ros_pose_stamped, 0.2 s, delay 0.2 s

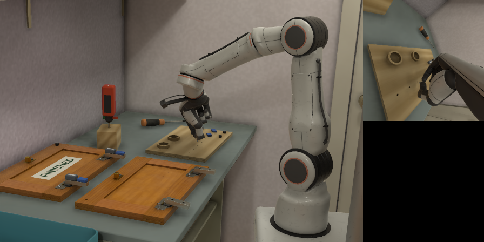R 386 -386 844, -32 -12 -94, 33 -94 0, 0, tips 25 54 155, 26 77 157, 9 62 98, -14 58 87, -31 57 79. Camera 274 1383 1391, 10 -96 -26, -99 -11 3
pose: {position: {x: 0.3862, y: -0.3862, z: 0.8440}, orientation: {x: 0.971, y: 0.164, z: -0.172, w: 0.031}}
gripper: {position: 0.0000}
thumb: {thumb_x: 0.0246, thumb_y: 0.0543, thumb_z: 0.1547}
index: {index_x: 0.0261, index_y: 0.0774, index_z: 0.1566}
middle: {middle_x: 0.0095, middle_y: 0.0620, middle_z: 0.0980}
ring: {ring_x: -0.0140, ring_y: 0.0583, ring_z: 0.0867}
little: {little_x: -0.0306, little_y: 0.0570, little_z: 0.0786}

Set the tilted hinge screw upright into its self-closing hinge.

pose: {position: {x: 0.3931, y: -0.3132, z: 0.8454}, orientation: {x: 0.977, y: 0.126, z: -0.171, w: 0.022}}
thumb: {thumb_x: 0.0250, thumb_y: 0.0571, thumb_z: 0.1529}
index: {index_x: 0.0265, index_y: 0.0759, index_z: 0.1554}
middle: {middle_x: 0.0093, middle_y: 0.0619, middle_z: 0.0979}
ring: {ring_x: -0.0141, ring_y: 0.0585, ring_z: 0.0864}
little: {little_x: -0.0302, little_y: 0.0570, little_z: 0.0785}
